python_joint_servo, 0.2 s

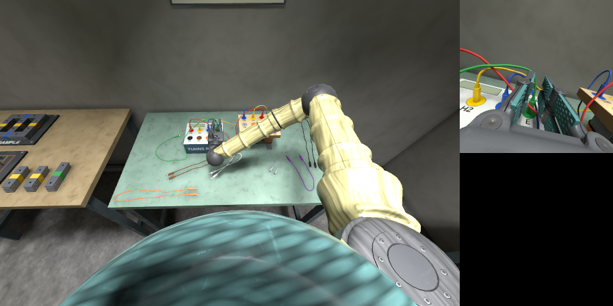R joints 83 31 54 107 -15 98 127, 816 -143 148, 97 -26 -1, -26 -97 -2, 18. Torso joints 789. Base. Head -16 53. Camera 122 -21 809, 58 -17 -80, -28 -96 0
arm.servo_j([1.449, 0.540, 0.939, 1.873, -0.255, 1.709, 2.209])
arm.gripper.move(0.018)
torso.move(0.789)
base.move(0.000, 0.000, 0.000)
head.move(-0.279, 0.924)

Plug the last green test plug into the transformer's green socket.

arm.servo_j([1.445, 0.541, 0.937, 1.909, -0.260, 1.745, 2.202])
head.move(-0.278, 0.924)
